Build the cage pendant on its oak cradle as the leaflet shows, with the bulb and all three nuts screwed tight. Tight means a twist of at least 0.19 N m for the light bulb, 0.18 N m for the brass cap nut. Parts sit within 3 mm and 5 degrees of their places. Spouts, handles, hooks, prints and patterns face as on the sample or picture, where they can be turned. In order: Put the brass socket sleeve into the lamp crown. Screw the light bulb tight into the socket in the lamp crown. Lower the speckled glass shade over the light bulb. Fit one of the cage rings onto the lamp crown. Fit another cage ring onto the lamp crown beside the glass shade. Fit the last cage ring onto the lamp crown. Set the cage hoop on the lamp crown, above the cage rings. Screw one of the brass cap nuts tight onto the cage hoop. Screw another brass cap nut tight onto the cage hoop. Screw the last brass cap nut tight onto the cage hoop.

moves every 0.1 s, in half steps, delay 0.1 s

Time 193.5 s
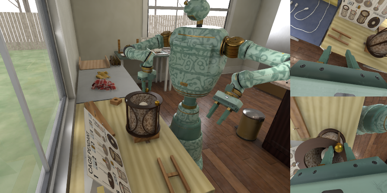C527 R503610488499600500573500569035e471560552 L578603400446578469449499586047e676550437

R500498500500386500500
R500500500500386500500
R502500501500388500500
R501498502500386500500
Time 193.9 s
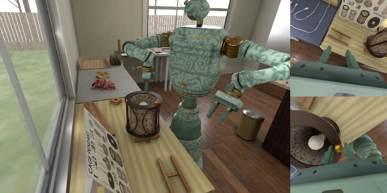C527 R503610488499600500499500600035e469553551 L578603400446578469449499586047e676550437

R501498502500388500500
R500498500500388500500
R500500500500386500500
R500500500500386500500
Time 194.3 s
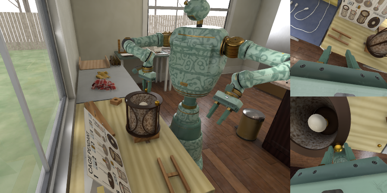C527 R503610488499600500426500567035e469547551 L578603400446578469449500586047e676550437

R501498502500386500500
R500498500500386500500
R500498500500386500500
R500500500500386500500
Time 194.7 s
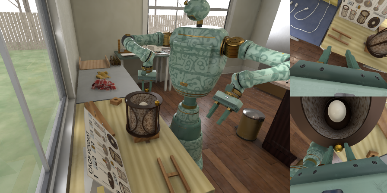C527 R503610488500600500400500490035e469541550 L578603400446578469449500586047e676550437

R500498500500388500500
R499498502500388500500
R501500502500386500500
R502500501500386500500
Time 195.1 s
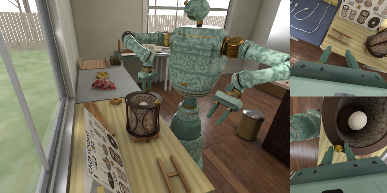C527 R503610488500600500440500420035e469537549 L578603400446578469449499586047e676550437

R500500500502386501500
R500498500502388501500
R500498500500386500500
R501498502500386500500
